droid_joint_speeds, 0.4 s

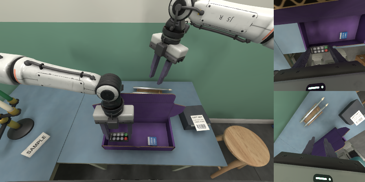R joints 97 27 -90 83 -77 88 -71, 504 -86 1019, -5 16 -99, -80 -60 -6, 41. L joints 91 27 -108 117 93 -75 89, 302 75 877, -18 1 -98, 1 -100 -1, 81. Torso joints 392. Base. Head 0 50. Camera 147 -1 1356, 64 0 -77, 0 -100 0

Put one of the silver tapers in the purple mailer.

[-0.28, -0.10, -0.26, -0.41, -0.26, -0.56, 0.65, 0.71, -0.07, -0.10, -0.03, -0.06, -0.08, 0.03, 0.00, 0.44, -0.003, 0.000, 0.000, 0.000, 0.00, 0.00]
